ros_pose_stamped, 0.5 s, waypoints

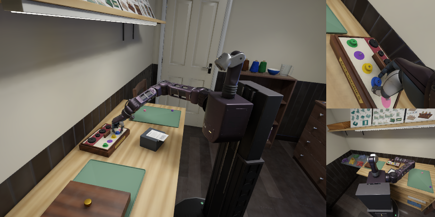R 572 -262 56, 0 0 -100, 99 -13 0, 14, tips 14 21 104, 13 58 105, 5 37 59, -8 35 50, -18 34 46. Base. Camera 566 743 669, -24 -88 -41, -97 22 8
pose: {position: {x: 0.5725, y: -0.2621, z: 0.0559}, orientation: {x: 0.750, y: 0.661, z: 0.001, w: 0.000}}
gripper: {position: 0.0141}
thumb: {thumb_x: 0.0136, thumb_y: 0.0207, thumb_z: 0.1044}
index: {index_x: 0.0131, index_y: 0.0580, index_z: 0.1052}
middle: {middle_x: 0.0054, middle_y: 0.0366, middle_z: 0.0585}
ring: {ring_x: -0.0081, ring_y: 0.0352, ring_z: 0.0502}
little: {little_x: -0.0184, little_y: 0.0342, little_z: 0.0458}
base: {forward: 0.0000, left: 0.0000, turn_left: 0.000}

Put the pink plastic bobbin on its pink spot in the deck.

pose: {position: {x: 0.5385, y: -0.3228, z: 0.0812}, orientation: {x: 0.763, y: 0.646, z: 0.001, w: 0.000}}
gripper: {position: 0.0186}
thumb: {thumb_x: 0.0131, thumb_y: 0.0175, thumb_z: 0.1044}
index: {index_x: 0.0130, index_y: 0.0612, index_z: 0.1052}
middle: {middle_x: 0.0054, middle_y: 0.0366, middle_z: 0.0621}
ring: {ring_x: -0.0081, ring_y: 0.0352, ring_z: 0.0534}
little: {little_x: -0.0173, little_y: 0.0332, little_z: 0.0491}
base: {forward: 0.0000, left: 0.0002, turn_left: 0.000}
